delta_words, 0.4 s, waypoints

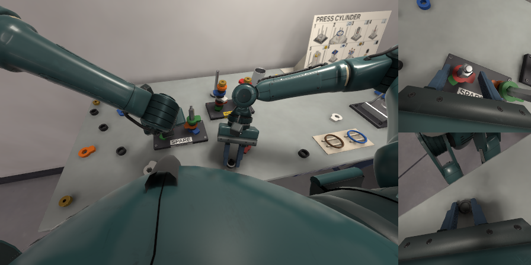R 104 402 179, -9 82 -57, -99 0 15, 28. L -117 359 298, -20 82 53, 93 -1 36, 62. Base. Head -11 53. Camera 426, 0 80 60, 100 0 0

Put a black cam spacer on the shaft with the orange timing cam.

R left 24 up 82 away 25 cw 7 close 28 L left 13 up 74 near 33 tipnear 11 cw 4 tipright 4 close 16 B500500500 E500499
